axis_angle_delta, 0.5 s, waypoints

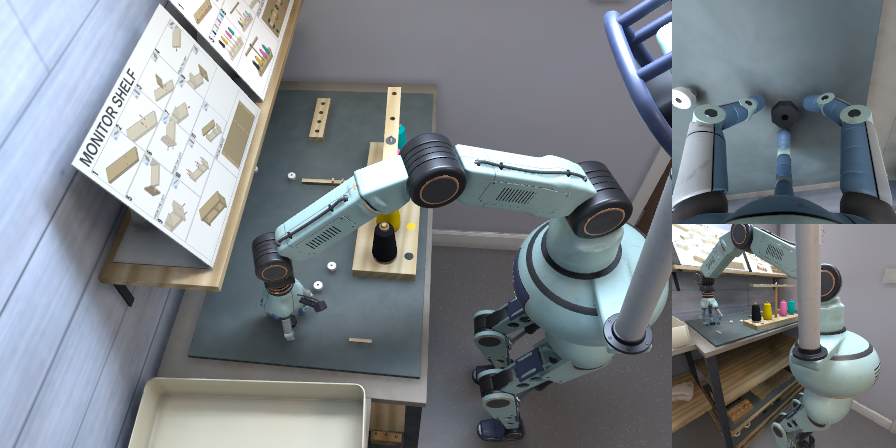R 605 151 889, 0 0 -100, 76 65 0, 50, tips 0 -33 147, 28 17 146, -29 16 146. Base. Camera 374 771 2053, 10 -61 -79, -100 -6 -8

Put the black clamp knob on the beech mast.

position: 0.0 0.0 0.1; rotation: -0.08 -0.99 -0.14 0.3; gripper: 2.5; thumb: 0.0 1.4 0.0; index: -1.0 -0.6 0.0; middle: 1.0 -0.6 0.0
base: 0.0 0.0 0.0
